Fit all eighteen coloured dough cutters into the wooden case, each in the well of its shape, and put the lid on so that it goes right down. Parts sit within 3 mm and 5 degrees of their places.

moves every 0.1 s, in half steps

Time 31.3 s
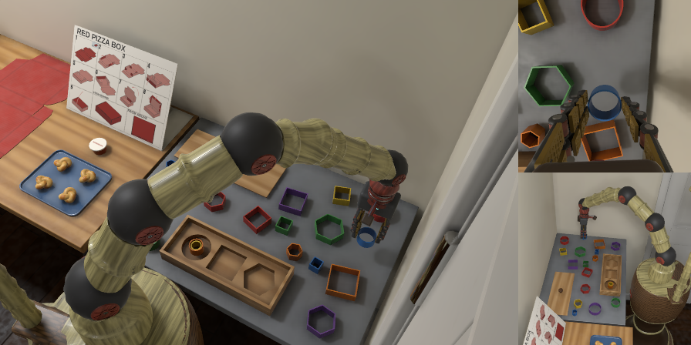C551 R577788428501600501588500453050e497659392

R390488499
R390494499
R390496499499502503500
R388496500
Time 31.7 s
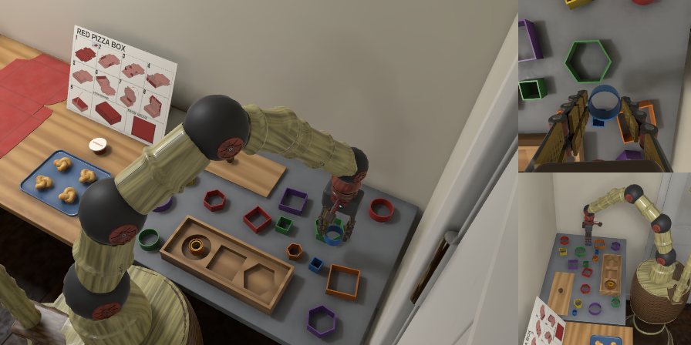C551 R554787428501600500588500452050e483649390

R388496500
R389496497
R390496499
R390498499501500502500
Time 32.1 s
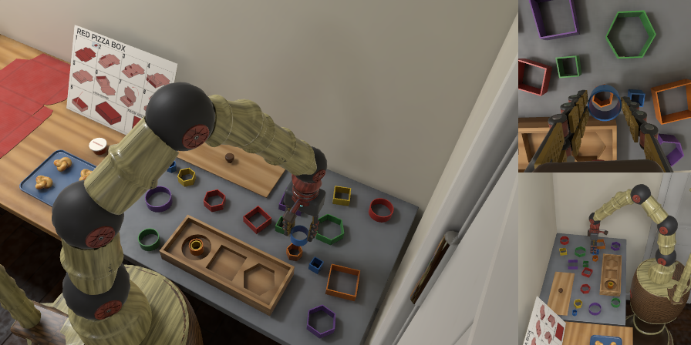C551 R530786429501600500588500452050e469641389

R390498499
R390496499501502502500
R390496499
R390498499
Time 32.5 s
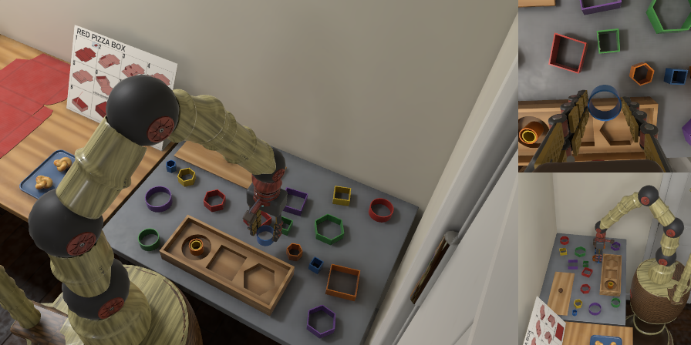C551 R507787429501600500587500451050e456636386

R390498499501500502500
R390496499
R390496499
R393498500501500502500e454486491
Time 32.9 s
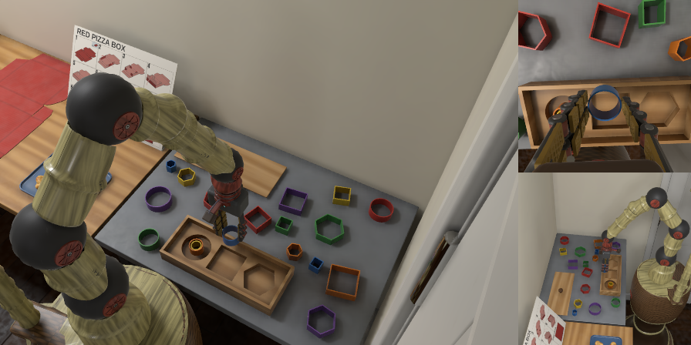C551 R483787429501600501587499451050e443632383

R394502499e459490493
R402506500e466494496
R427514499e481502506
R454522500e496508518
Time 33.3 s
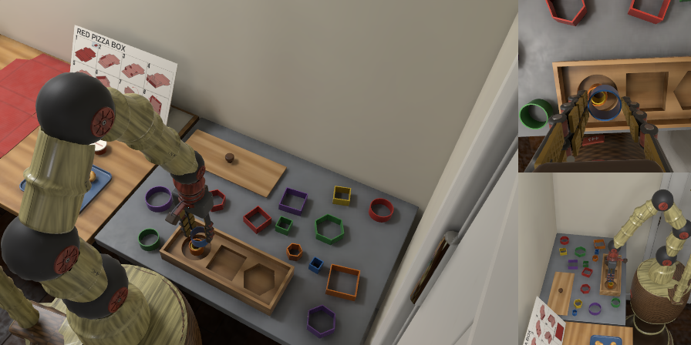C551 R463789429502600501587499451050e435630381

R478520498e506510519
R496514500501502502500e509508516
R502506499e506506511
R501502497e504504507
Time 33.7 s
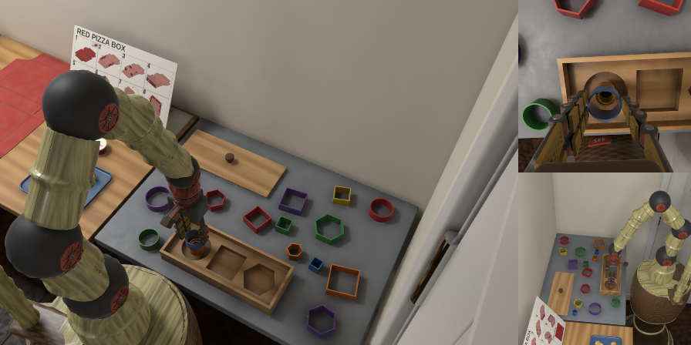C551 R460793429500600501587500450050e436632384

Re503502505
hold
hold
hold
hold
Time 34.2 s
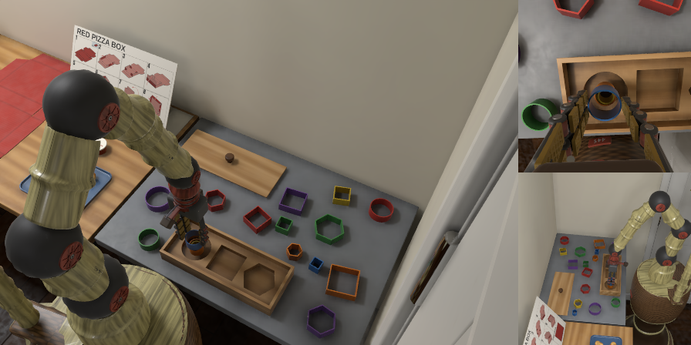C551 R460793429500600501587500450050e436632384

hold
R501498497
R503498496
hold
R504498498
hold
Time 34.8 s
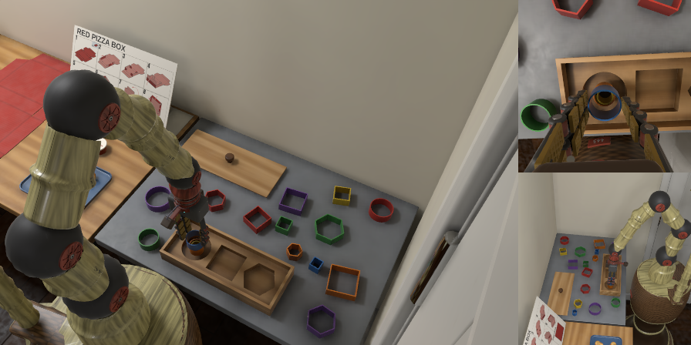C551 R461793429500600501587500450050e437632384

hold
hold
R499500498
R499504498
R499508498
